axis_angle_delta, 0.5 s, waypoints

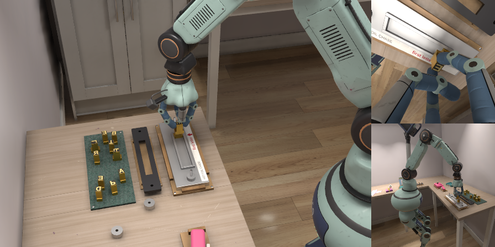R 408 -185 88, 0 1 -100, 29 -96 -1, 24, tips 0 28 102, 14 7 146, -15 7 146. Base. Camera 320 775 922, 6 -76 -65, -100 -7 0

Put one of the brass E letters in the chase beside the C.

position: 0.0 0.0 -1.8; rotation: 0.00 0.00 -1.00 0.5; gripper: 1.0; thumb: 0.0 0.0 0.0; index: -0.6 -0.1 -0.2; middle: 0.6 0.0 -0.2
base: 0.0 0.0 0.0
